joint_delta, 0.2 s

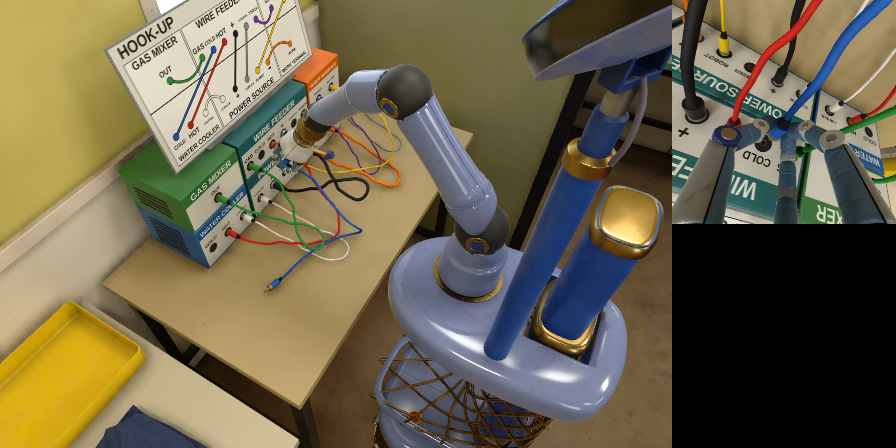R joints -10 29 -22 108 50 18 -140, 635 -67 1008, 55 -2 -84, 3 100 0, 9, tips 0 -19 149, 6 7 146, -4 8 146. Torso joints 576. Base. Camera -34 684 1911, 36 -54 -76, -85 -52 -4

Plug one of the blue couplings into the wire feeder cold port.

R498528497457492513519533t500538476i466471458m532475464 B500500500
